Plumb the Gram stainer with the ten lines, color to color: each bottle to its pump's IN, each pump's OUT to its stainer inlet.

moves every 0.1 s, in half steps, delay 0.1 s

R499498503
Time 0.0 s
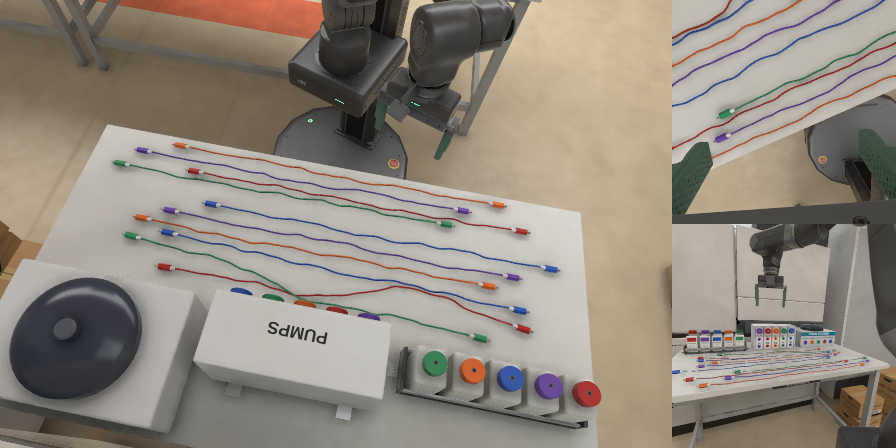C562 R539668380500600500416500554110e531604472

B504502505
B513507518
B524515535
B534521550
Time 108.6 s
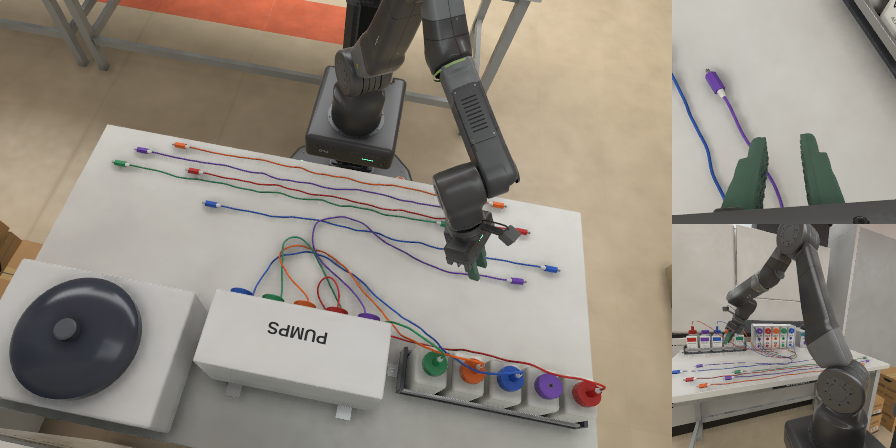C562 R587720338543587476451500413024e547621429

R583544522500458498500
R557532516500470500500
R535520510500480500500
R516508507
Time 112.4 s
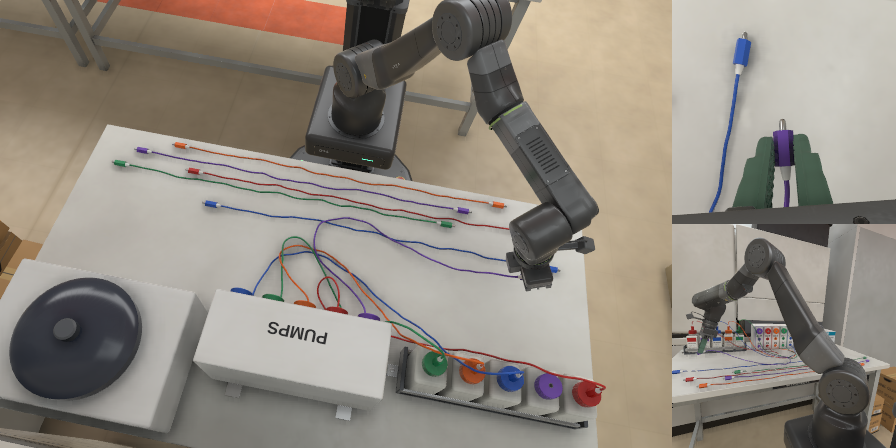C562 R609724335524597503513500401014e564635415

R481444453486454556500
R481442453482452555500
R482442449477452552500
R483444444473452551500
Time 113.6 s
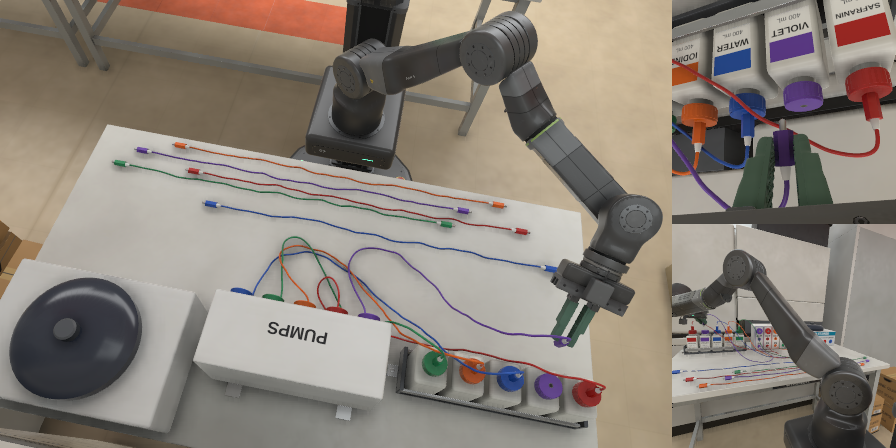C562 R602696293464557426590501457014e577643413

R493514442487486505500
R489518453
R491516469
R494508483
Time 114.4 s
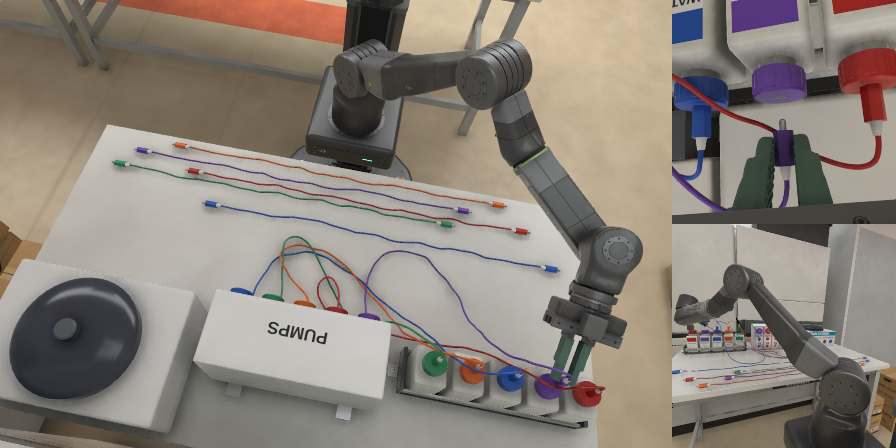C562 R600700279469550419593500464014e575650405

hold
R498508502
R498518502
R498522502
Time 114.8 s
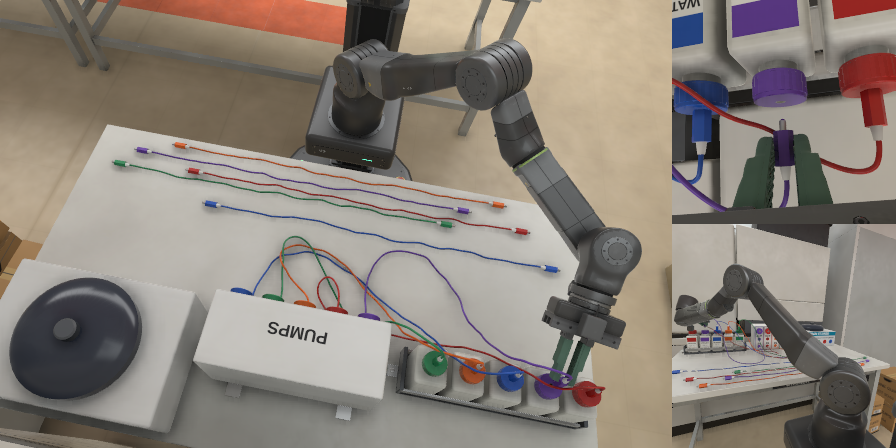C562 R600702279469550419593501464014e576651404

R498520502498502500500
R498518502
R498520502500500500500
R498526502
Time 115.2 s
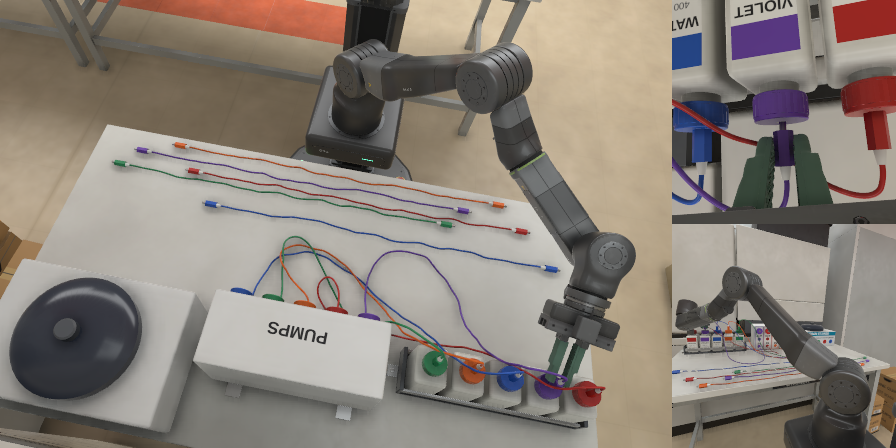C562 R600705280468548418593500464014e576652403

R498530502
R498530502
R498528500
hold
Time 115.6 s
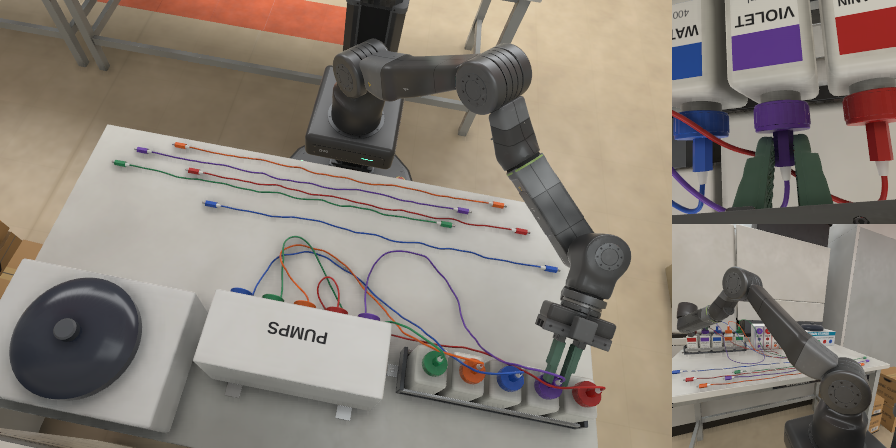C562 R600706280468547418593500464014e576652403

hold
R498510502504500499500
R498500502500500500510
R498498502
hold
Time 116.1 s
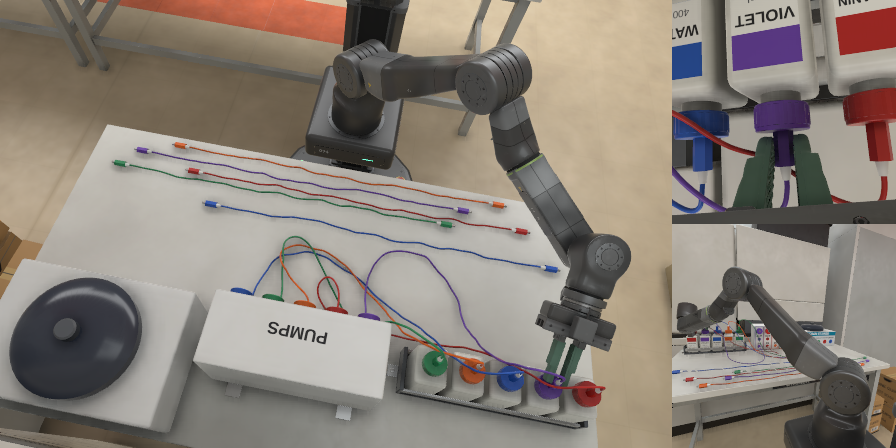C562 R600706280468546417593501464014e576652403

hold
hold
hold
hold
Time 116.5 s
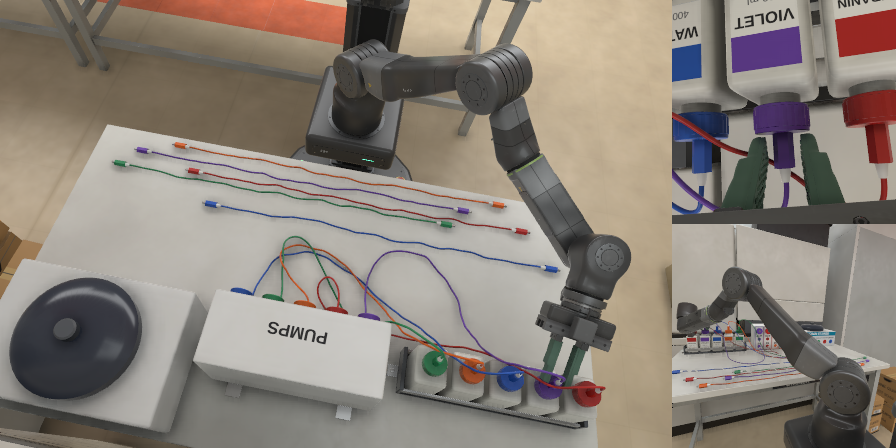C562 R600706279468547418593500464024e576652403

hold
hold
R502492510
R504488520
R510480537502502500500
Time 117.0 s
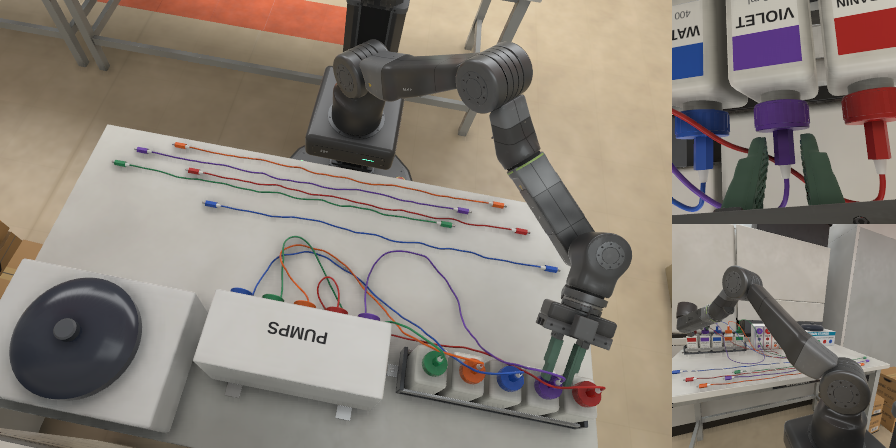C562 R601706281468547418593500464024e576651404

R512478553507508496500
R511476567517518492500
R511480577527528486500
R509486584536536478500
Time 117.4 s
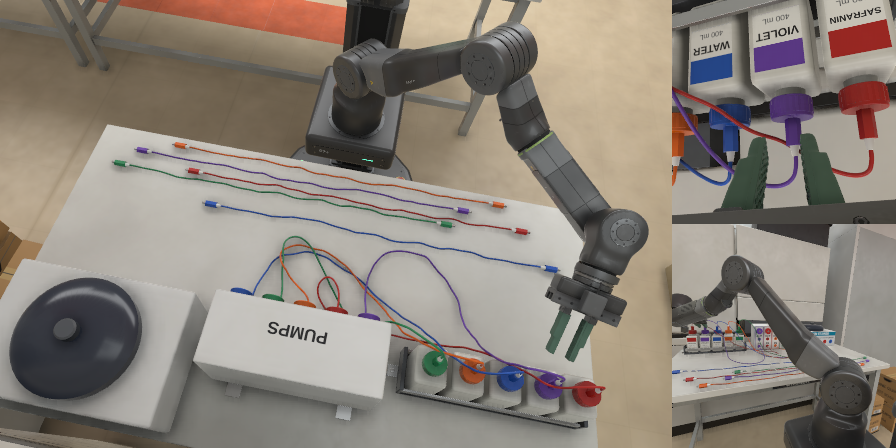C562 R604701295462558428588500453024e578646412

R508494588541542472500
R512506590544546468500
R518516590541548464500
R523528585538548459500
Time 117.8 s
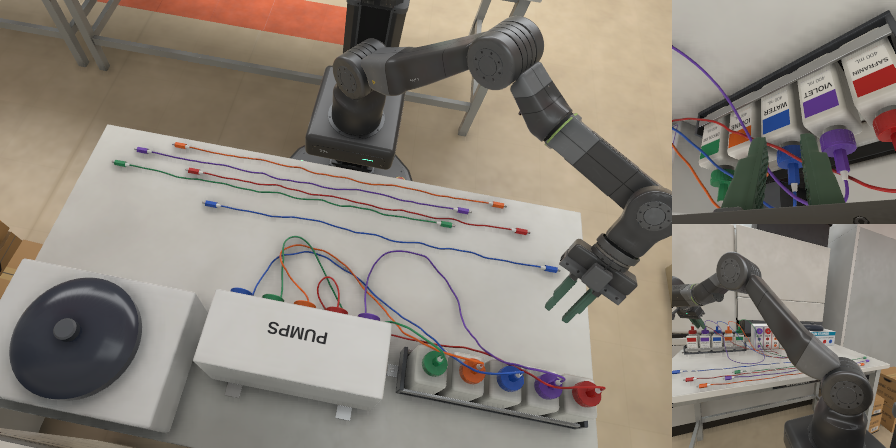C562 R607702314461585463568499426024e581646413

R529536582535548455500
R530542577530550452500
R533544574525550449500
R535546572521548446500
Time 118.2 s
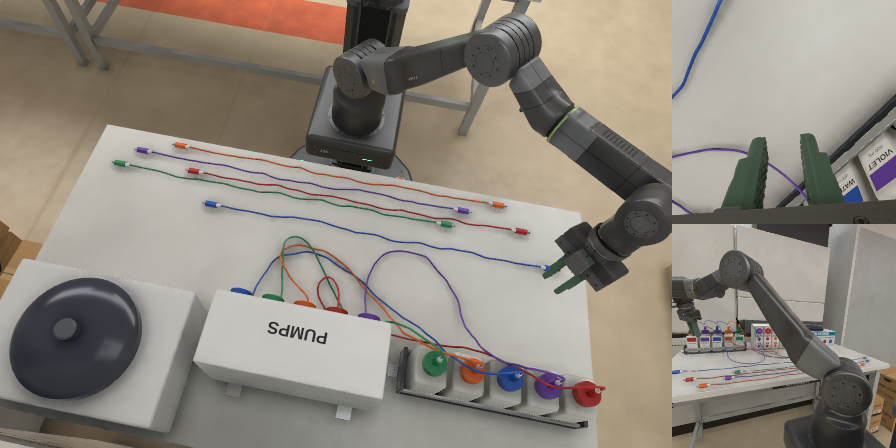C562 R613710328482598491541499409024e579644413

R536548568516548445500
R534548560510550446500
R533550554506548445500
R529546545501542451500
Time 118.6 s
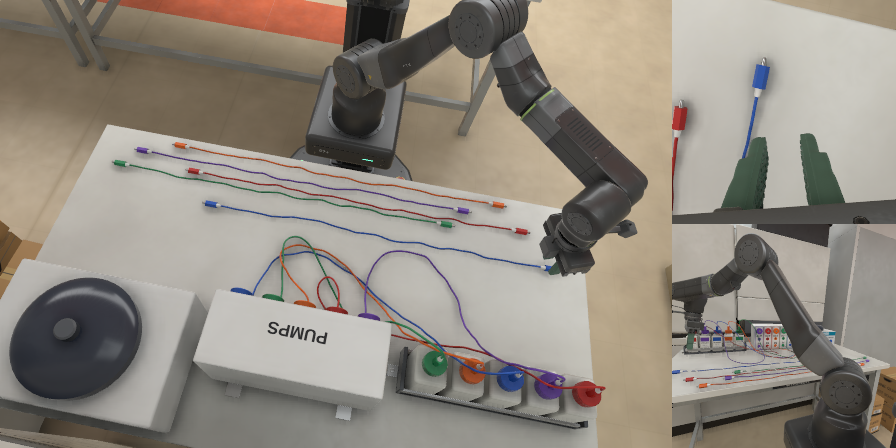C562 R622722344527596500501500400024e568632422

R522540534497538458500
R514528524497528470500
R505516515498516482500
R502506508498508490500
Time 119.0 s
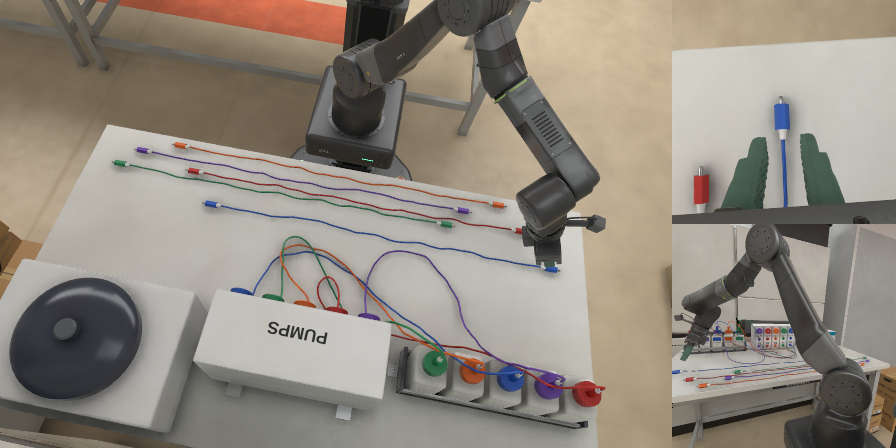C562 R626729349547588490480500402024e564628426

hold
hold
hold
R504508499
R512520499
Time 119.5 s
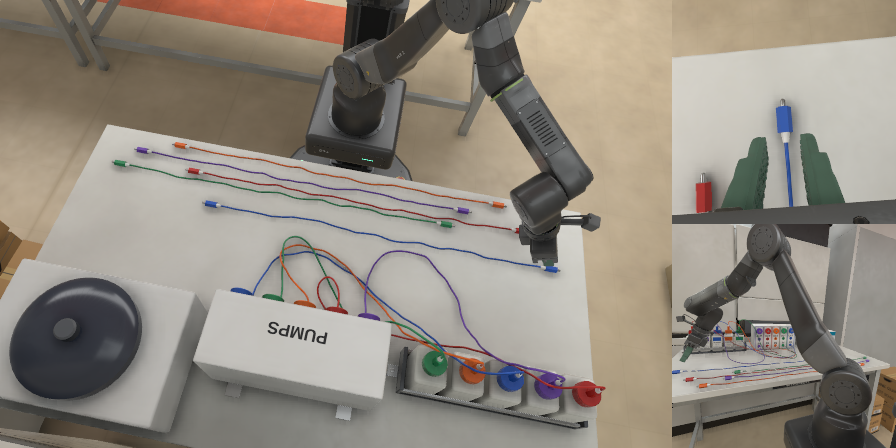C562 R626729349549587489479500402024e564627427

R520536498500498500500
R524544497
R521542495
R518532498
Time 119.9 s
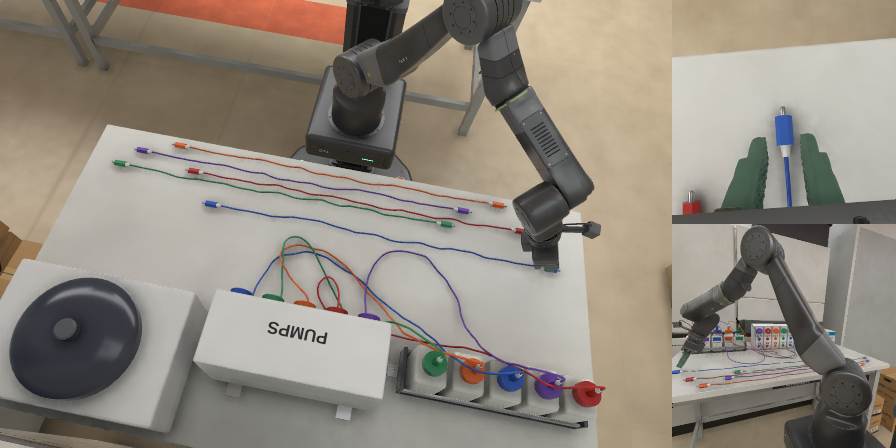C562 R630737348548587490480500402024e568631423

R512520499
R506510501
R502504502
hold
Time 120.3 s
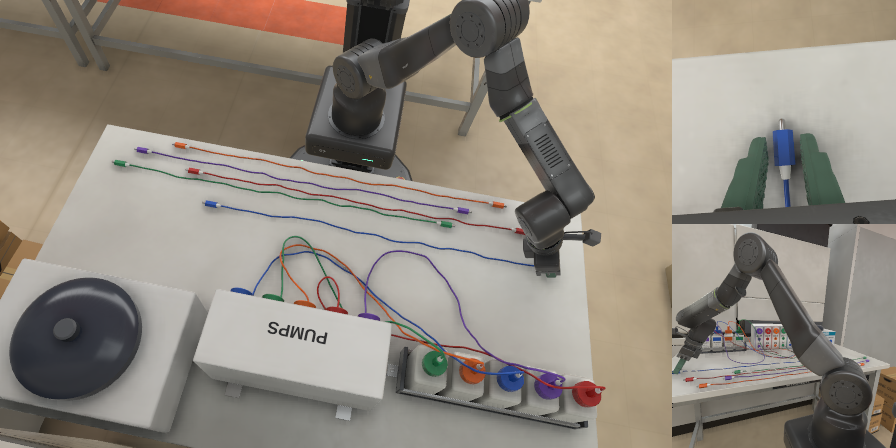C562 R633742347549587490480500402024e571635420

hold
R498496500500500500476
hold
hold
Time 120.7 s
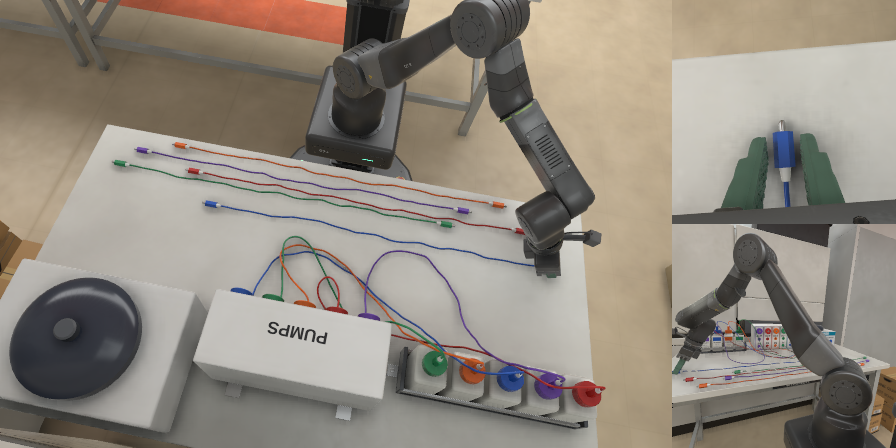C562 R633742347549587490480500402024e571635420

hold
hold
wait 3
R498488502
R497474503
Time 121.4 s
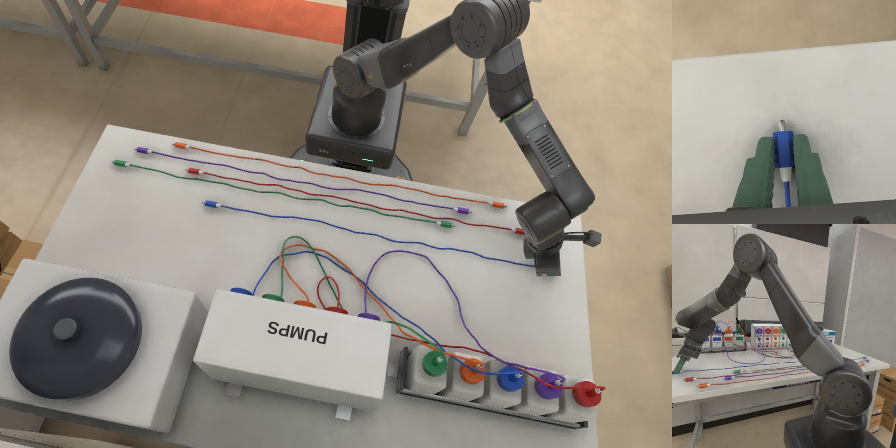C562 R633742347548587490480500402014e571634420

R490454502500502500500
R477438499500506500500
R456424498500514500500
R436416496500520500500
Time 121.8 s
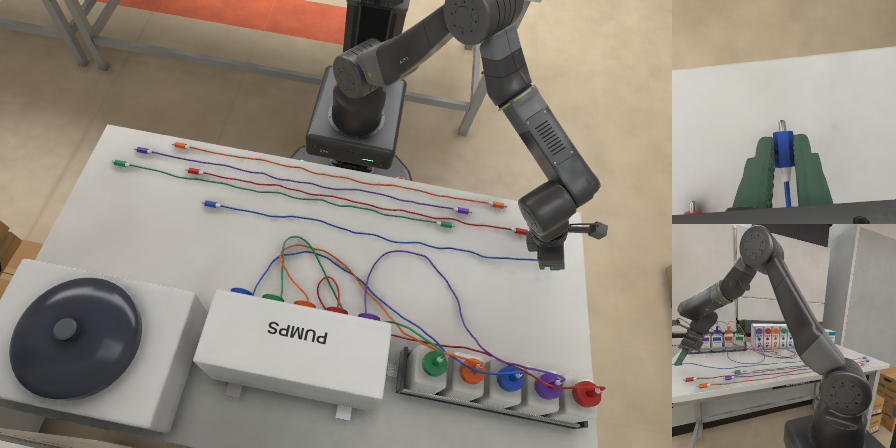C562 R628729347548587487474500403014e565628426

R417416496500526500500
R404422493500530500500
R394434493500532500500
R388450493500532500500
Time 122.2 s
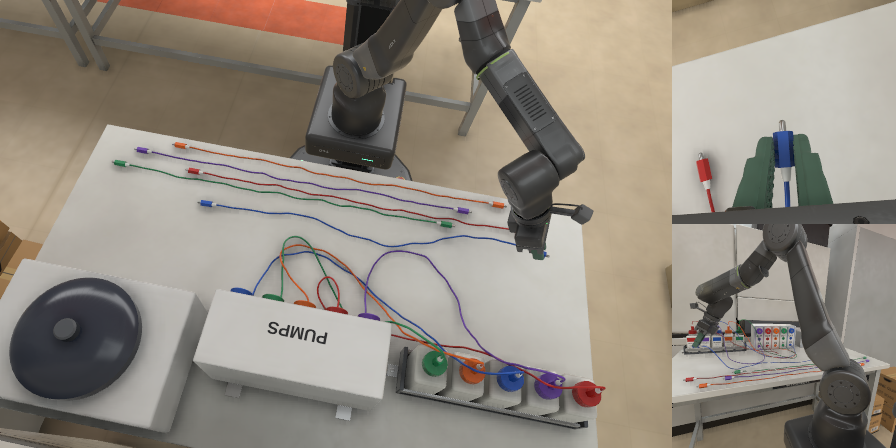C562 R608712345545587477454500411014e552619436

R381470492500530502500
R375488491500530502500
R371498492498532502500
R369502493498532500500
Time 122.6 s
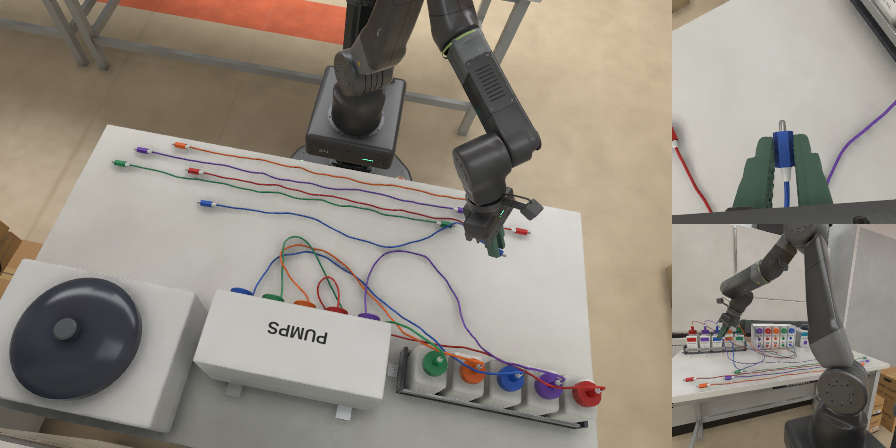C562 R581709343537587467434500425014e542615443

R367502493500532500500
R367504491500532502500
R369504491500532502500
R367504493500532502500
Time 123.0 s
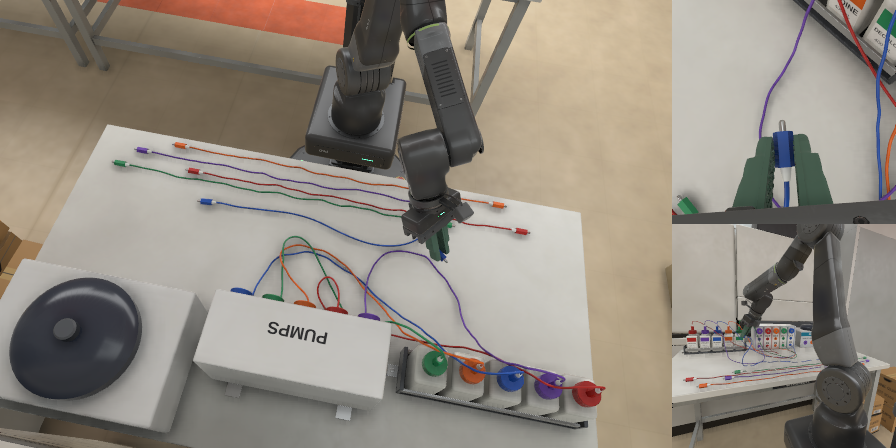C562 R552709341529587459418500443014e534613447

R367504493500532502500
R367502493500532500500
R369502493500532500500
R369502493500532502500
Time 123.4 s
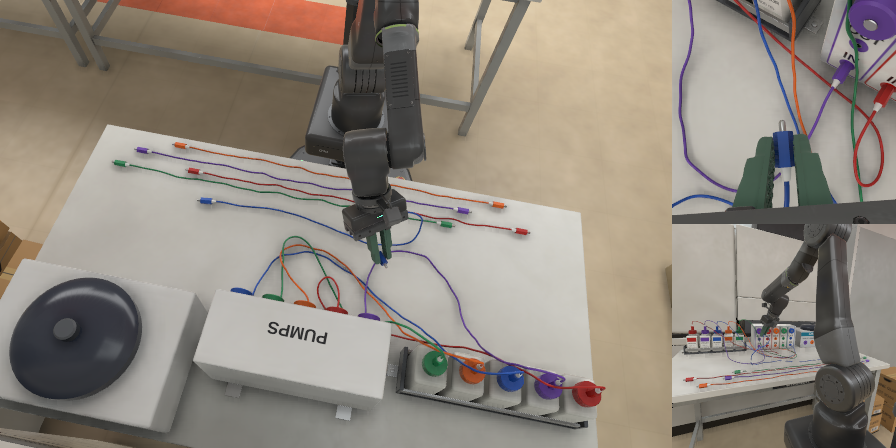C562 R523710340518587454407501464014e528613446

R367504491500532502500
R367504491500532502500
R367504493498532502500
R370504495498532502500
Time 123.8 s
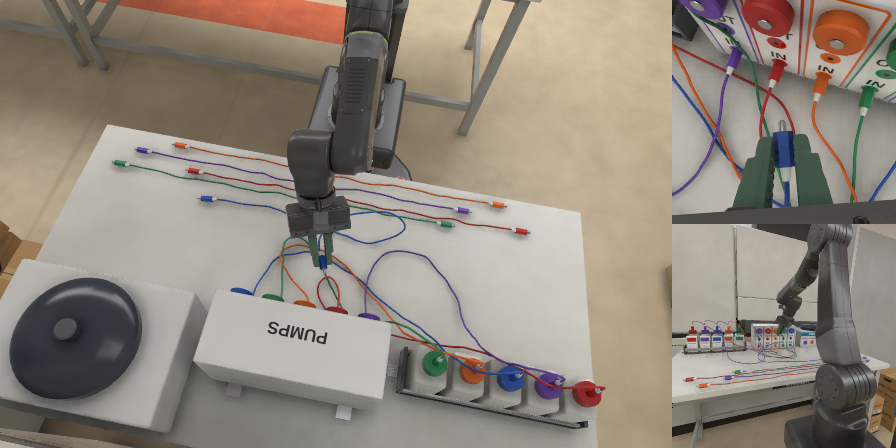C562 R493711338506587451401500488014e521615442

R377508491500532502500
R389516488500532500500
R412528483500530500500
R440538479500526502500
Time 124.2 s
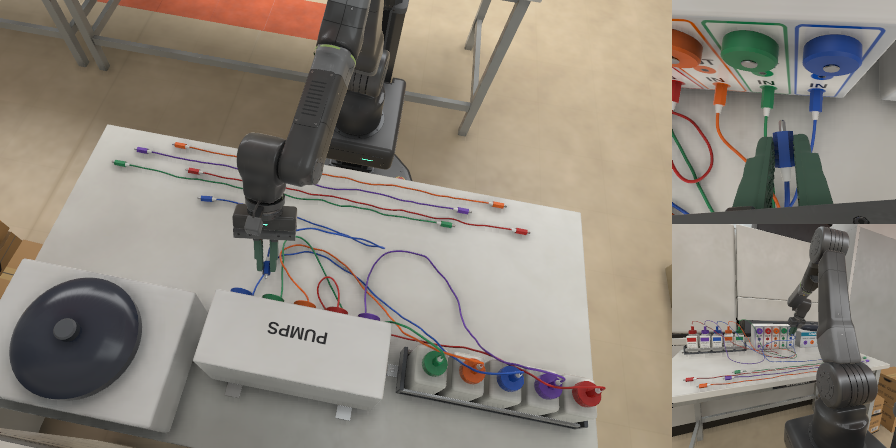C562 R469715335495587451401501511014e514618434

R468542475498518502500
R486538474498510500500
R496524480500506500500
R499510488
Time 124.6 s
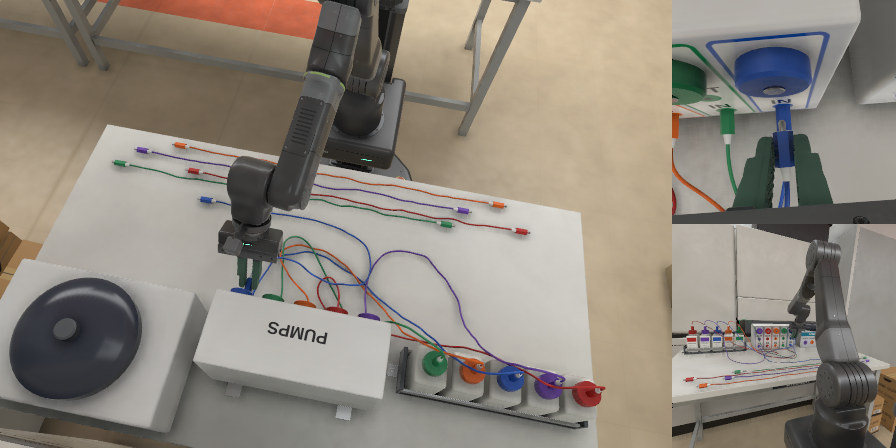C562 R464723330490587452402500521014e511623426

R501504496
hold
hold
hold
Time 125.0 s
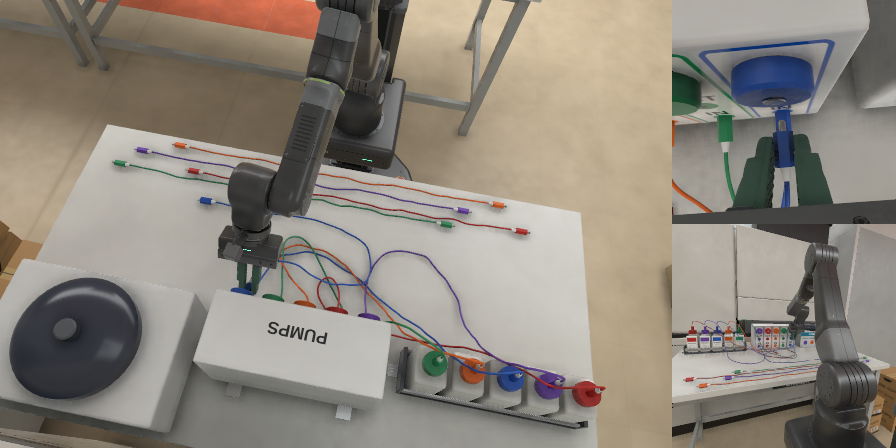C562 R464724329489587452402500521014e511623425

hold
hold
R503498503
hold
R502498502
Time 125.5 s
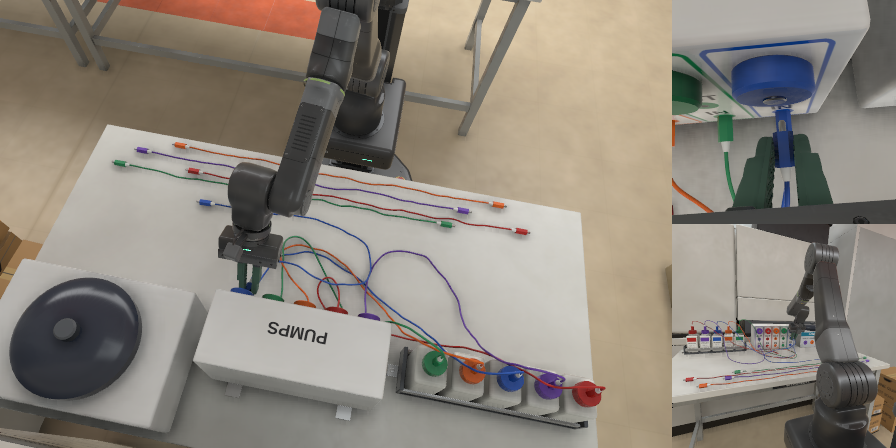C562 R464724329490587452402500521014e511623425

hold
hold
R498498492
R496496482
R497498478
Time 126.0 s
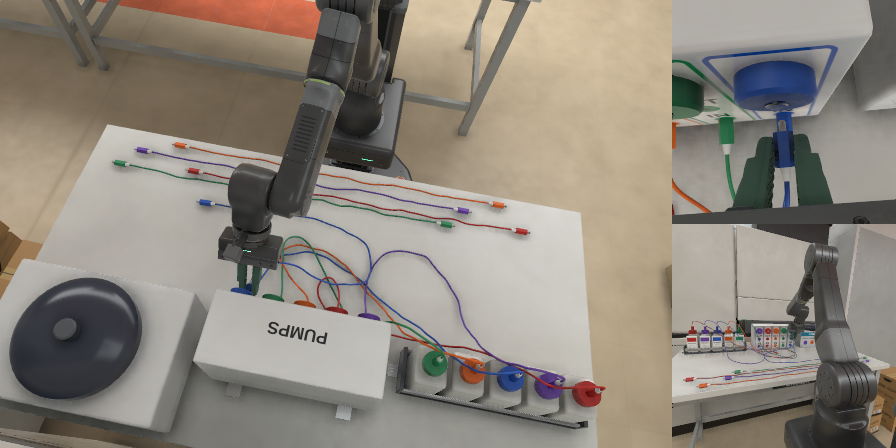C562 R464724327490587452402500521014e511624424

R498498482498498500500
R496498484
R496496482
R497498478
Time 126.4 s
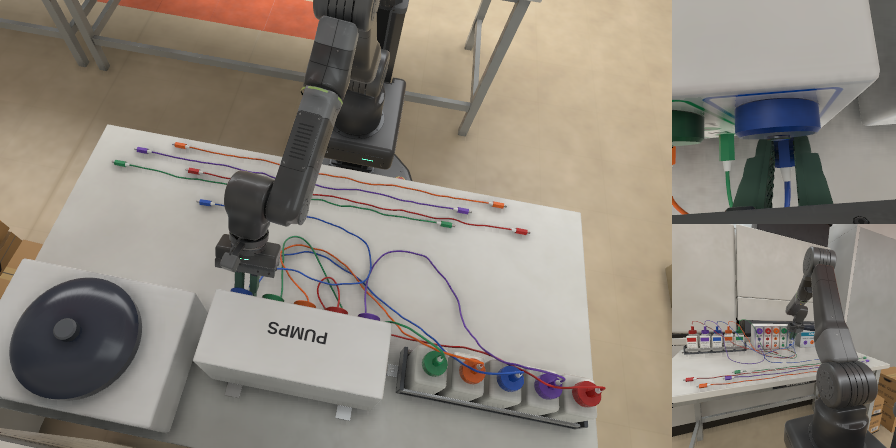C562 R463724324490587452402500520014e510626421

R497498478
R498498484
hold
hold
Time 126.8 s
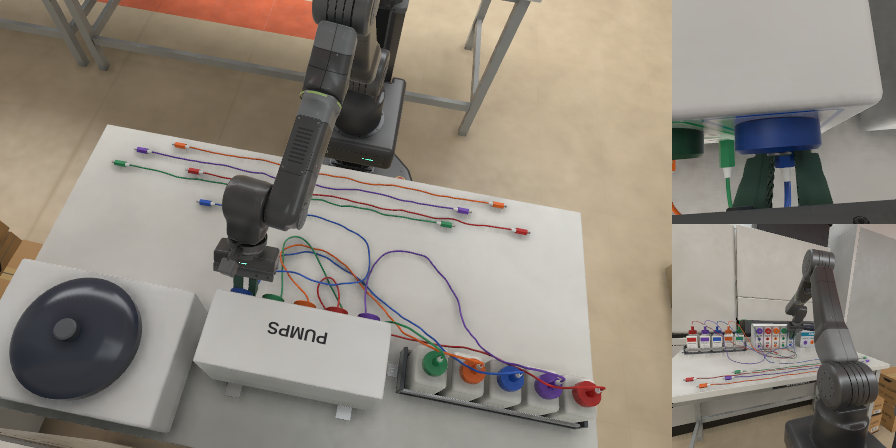C562 R463724323490588453402500521014e509627420

R501498494498500500500
R500498500498500500510
R500498502
hold
hold
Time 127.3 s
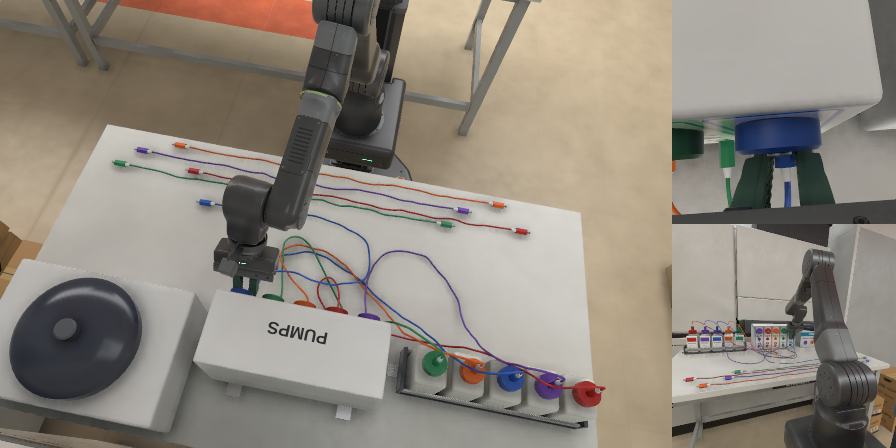C562 R463723323490588453402500521024e510626420

hold
hold
hold
R504490507
